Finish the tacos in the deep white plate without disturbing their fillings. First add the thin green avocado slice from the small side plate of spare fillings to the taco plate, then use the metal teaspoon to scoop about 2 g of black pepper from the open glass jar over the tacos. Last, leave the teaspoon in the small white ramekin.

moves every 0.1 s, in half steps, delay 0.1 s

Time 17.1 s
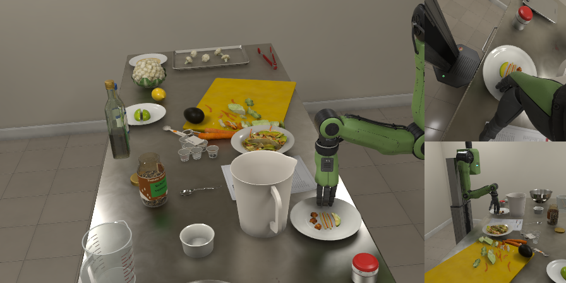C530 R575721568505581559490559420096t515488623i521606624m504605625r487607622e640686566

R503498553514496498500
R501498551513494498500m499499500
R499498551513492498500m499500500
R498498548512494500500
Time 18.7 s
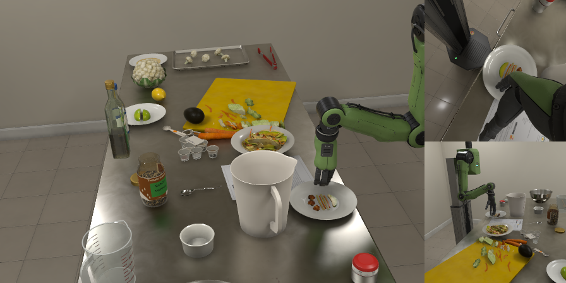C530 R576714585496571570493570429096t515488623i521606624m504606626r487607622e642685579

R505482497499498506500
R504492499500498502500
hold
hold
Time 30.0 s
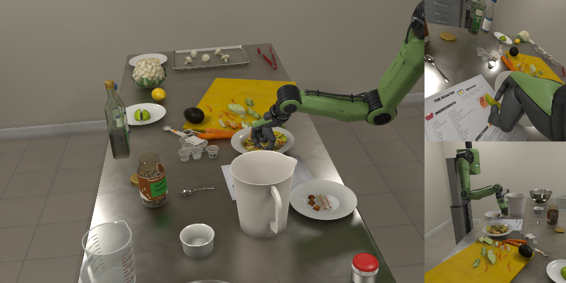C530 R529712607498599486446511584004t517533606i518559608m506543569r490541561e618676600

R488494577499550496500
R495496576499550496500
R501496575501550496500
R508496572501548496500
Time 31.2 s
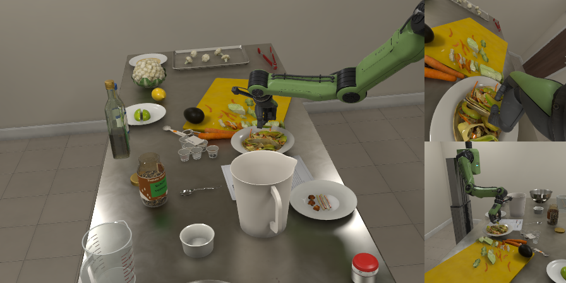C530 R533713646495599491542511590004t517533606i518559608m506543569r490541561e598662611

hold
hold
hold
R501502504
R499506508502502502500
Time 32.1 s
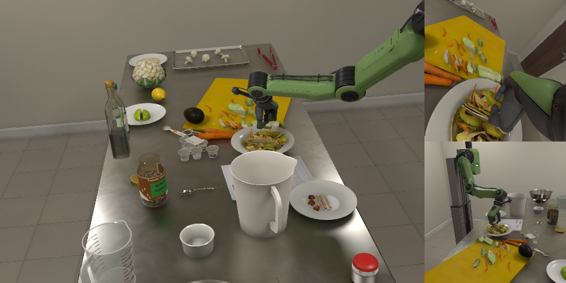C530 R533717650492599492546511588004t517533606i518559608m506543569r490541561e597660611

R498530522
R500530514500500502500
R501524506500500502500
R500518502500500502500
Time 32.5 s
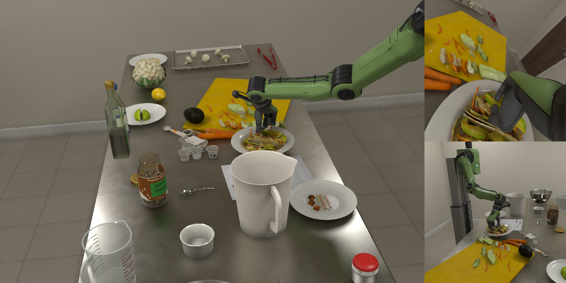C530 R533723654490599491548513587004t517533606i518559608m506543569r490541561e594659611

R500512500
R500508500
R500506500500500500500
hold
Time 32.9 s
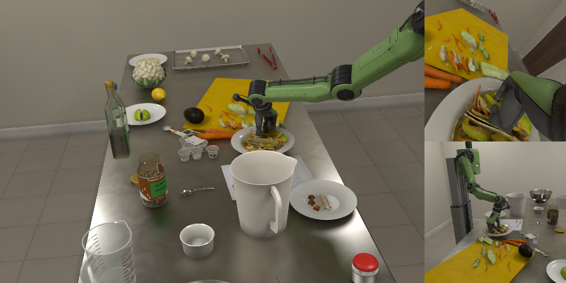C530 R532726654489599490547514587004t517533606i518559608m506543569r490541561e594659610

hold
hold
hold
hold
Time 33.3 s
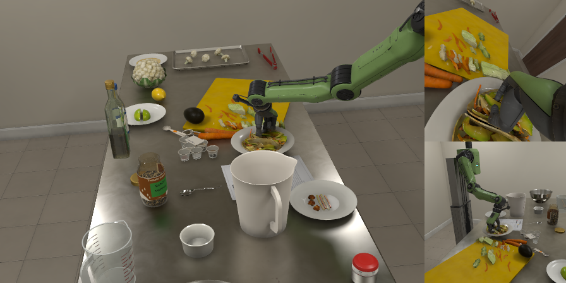C530 R532726654489599490547514587004t517533606i518559608m506543569r490541561e594659610

hold
hold
hold
hold
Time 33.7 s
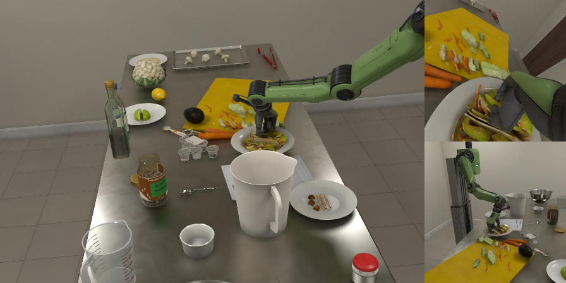C530 R532726654489599490547514587004t517533606i518559608m506543569r490541561e594659610

hold
R500500498
hold
hold
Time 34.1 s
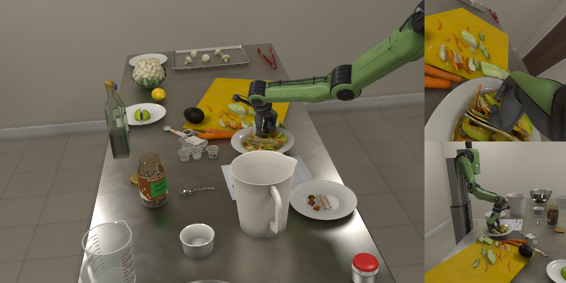C530 R532726654489599490547514587004t517533606i518559608m506543569r490541561e594659610

hold
R500500500
hold
hold
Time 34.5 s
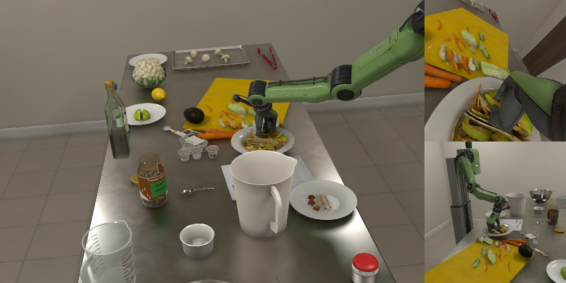C530 R533726654489599490547514587004t517533606i518559608m506543569r490541561e594659610

hold
hold
hold
hold
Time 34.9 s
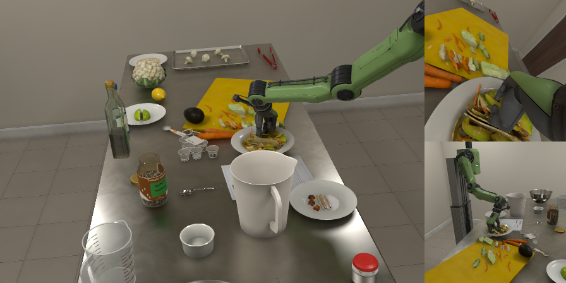C530 R533726654489599490547514587004t517533606i518559608m506543569r490541561e594659610

hold
hold
hold
hold
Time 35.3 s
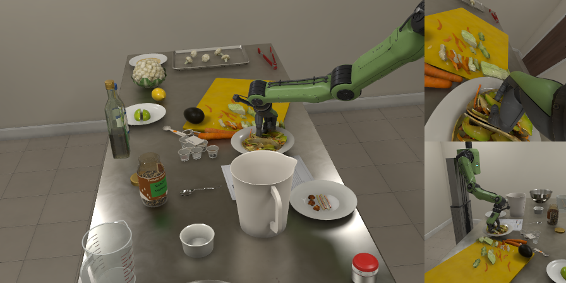C530 R533726654489599490547514587004t517533606i518559608m506543569r490541561e594659610

hold
hold
hold
hold
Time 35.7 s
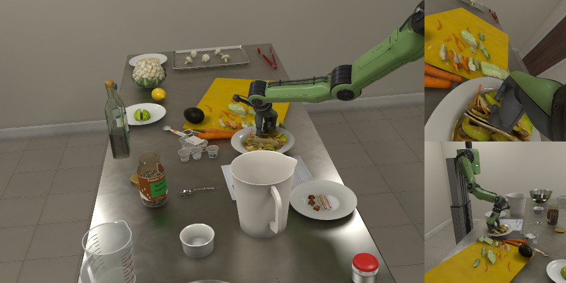C530 R533726654489599490547514587004t517533606i518559608m506543569r490541561e594659610

hold
hold
hold
hold
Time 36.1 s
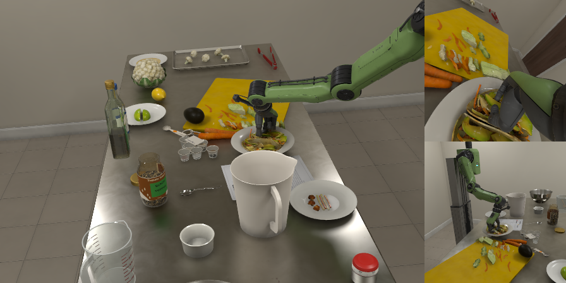C530 R533726654489599490547514587004t517533606i518559608m506543569r490541561e594659610

hold
Rt500501500i500498499
Ri500499500
Rt500499500i500501500
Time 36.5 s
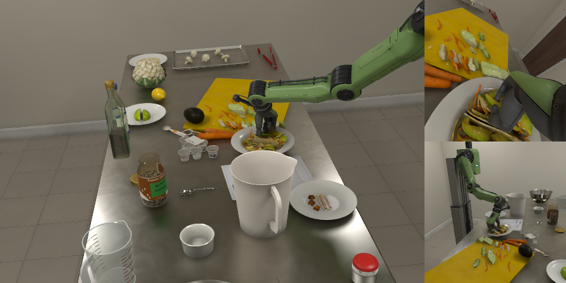C530 R533726654489599490547514587004t517533607i518559608m506543569r490541561e594659610

Rt500497501i500503500
Rt500496500i500504500
Rt500496500i499506500m500500502r500499502
Rt500498499i499504500m500500504r500499503
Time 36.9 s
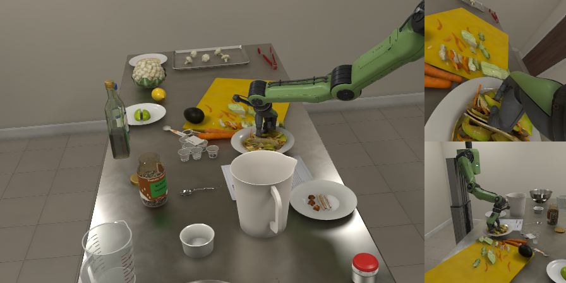C530 R533726654489599490547514587009t517529607i518563608m506543569r490541561e594659610

Rm500500504r500499504
Rm500500503
hold
Rr500500501
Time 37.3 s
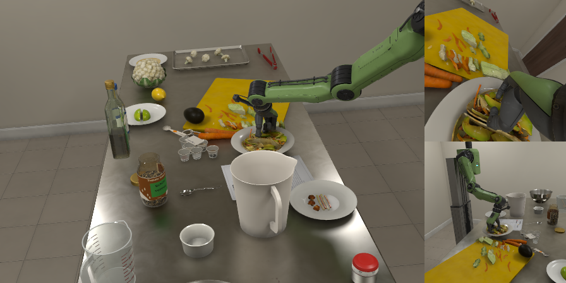C530 R532726654489599490547514587012t517528606i517566608m506543573r490540565e594659610

R500496500
R500492500m500500501
R500486500
R500478498502500498500
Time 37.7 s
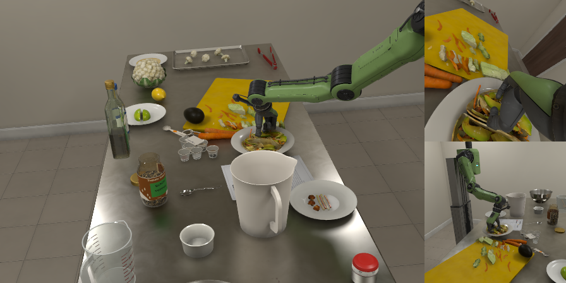C530 R532725654489599491547514587012t517528606i517566608m506543574r490540566e594659610

R501464492502500498500
R502454486503500496500
R503452482503500496500
R506458479502500498500
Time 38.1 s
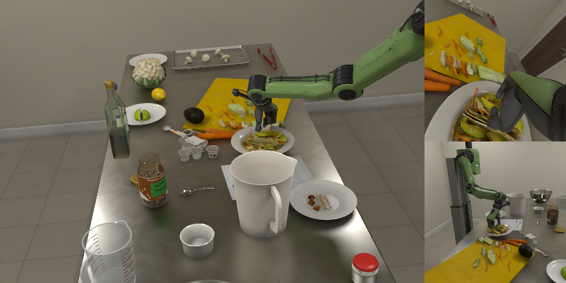C530 R533717652491599493548511587012t517528606i517566608m506543574r490540566e597660612

R505470483502500498500
R504482489
R503492494
hold
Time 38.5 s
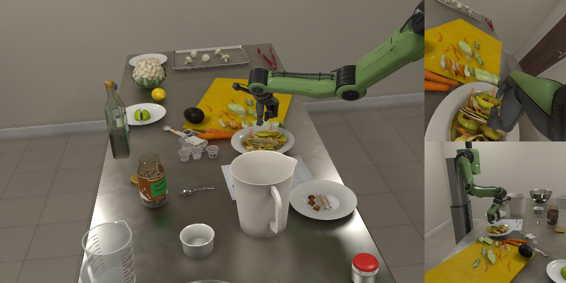C530 R534711649492599494548509587012t517528606i517566608m506543574r490540566e598661612

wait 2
Rt500499502i499502503
Rt501492510i498510512
Rt500480517i497525517
Rt499468515i499533512
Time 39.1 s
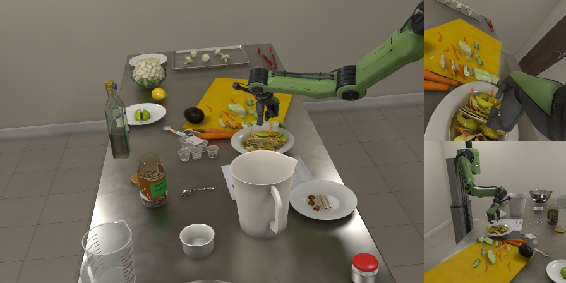C530 R534711649492600494548509587020t518523613i515573617m506543574r490540566e598660612

Rt500469507i500526503
Rt498481500i501513498
Rt498491498
hold
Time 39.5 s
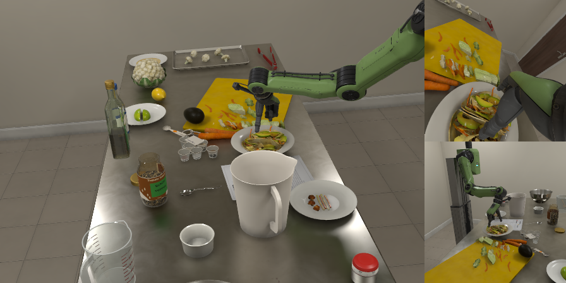C530 R534711649492600494548509587067t517491624i515604624m506543574r490540566e598660612

hold
hold
hold
R499498496500496500500t500508502i500497501
R497498491500488500500t500516502i500488501
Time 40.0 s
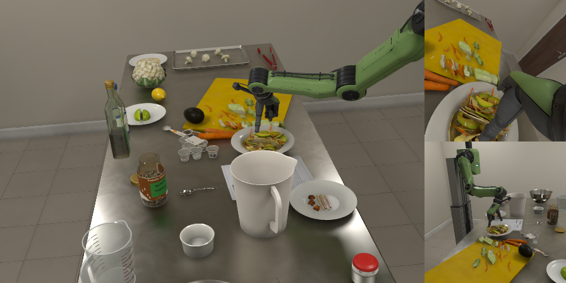C530 R534711649492600494548509587070t515488623i515603625m506543574r490540566e598660612

R497498483500478500500t500515501i500488501
R496498477500468498500t500511500i500490500
R495500471500460498500t500509499i500491499
R496500465501456496500t500512500i500491500
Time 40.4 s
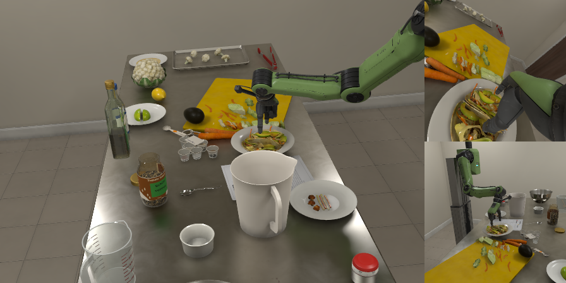C530 R533711644495600493526509596044t516506625i515587626m506543574r490540566e603663612

R499500459501454496500t500512500i500490500
R501502458501454496500t500511500i500488500
R504502456501454496500t500509500i500488500
R506502454503454496500t500509500i500488500
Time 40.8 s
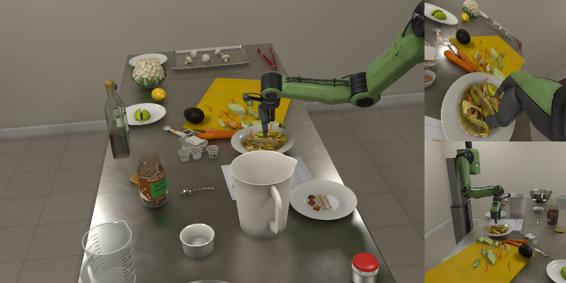C530 R534711635501600493492507599023t515520625i515573626m506543574r490540566e610667612

R508502455503454496500t500508500i500494500
R510500453503454494500t500503500i500495500
R513500451505454495500i500497499
R517500450505456497500t500504499i501493499m500500499r500500499
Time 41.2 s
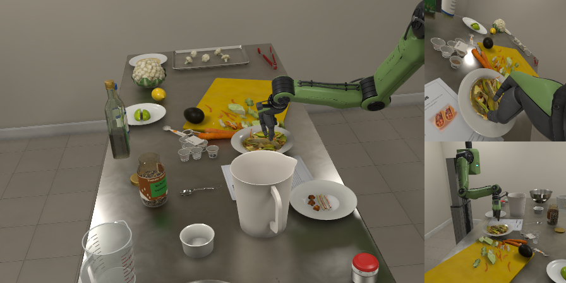C530 R536711626506600497459505591013t515526625i515566626m506543574r490540566e618671611

R519500451505456497500t500502500i500499500m500501500r500500501
R521500449505454495500
R525502448507454495500i499503500m500500501r500500501
R531504449507454495500
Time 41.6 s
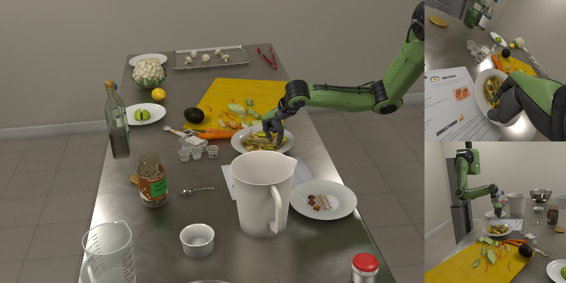C530 R541711617509600503434503575011t516528625i515564626m507544574r490540567e625673610

R537508450507456493500
R544512449508456491500
R553518451508456491500
R561524452508456489500
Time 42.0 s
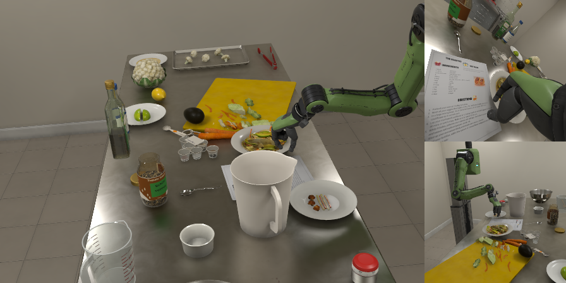C530 R551713606512598514411504545011t515528625i515565625m507544575r490540567e639675608

R569526453506456487500
R573526454506458487500
R572528458506460489500
R566530459502466490500
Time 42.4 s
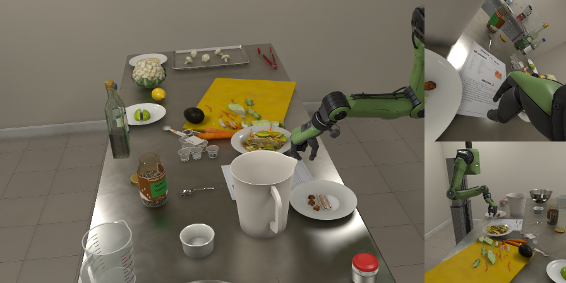C530 R567718597514596523402511515011t515528625i515565625m507544575r490540567e654675605

R541540465497482493500
R515546470490496498500
R502540478492502501500
R500528486494502501500
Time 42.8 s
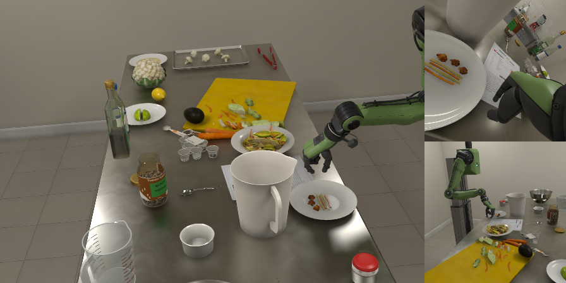C530 R572726591515597521401514507011t515528625i515565625m507544575r490540567e660676601

R499516492
R501508494498500500500
hold
hold
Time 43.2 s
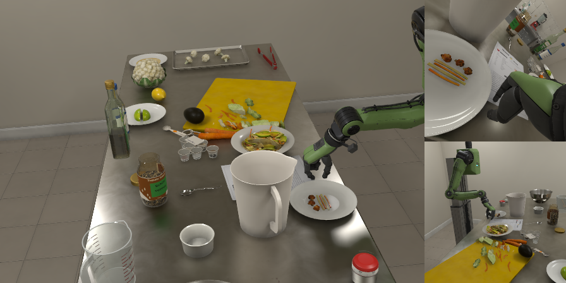C530 R572729589515597518401514506011t515528625i515565625m507544575r490540567e660677598

hold
hold
R501500496
R499498492498500500500
R498498487
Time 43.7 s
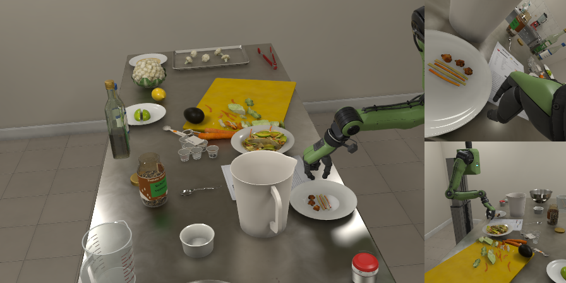C530 R572729589515597518401514506011t515528625i515565625m507544575r490540567e660677597

R499500484496500499500
R499500482496502501500
R498498479496502499500
R498500475494500499500
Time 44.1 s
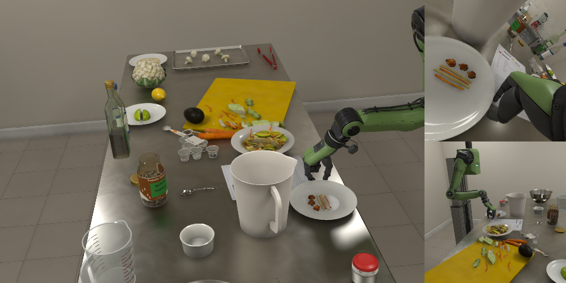C530 R572729585515598515401514507011t515528625i515565625m507544575r490540567e660678593

R498500467492500499500
R495500459490502496500
R494498452489502496500
R497500449489502496500
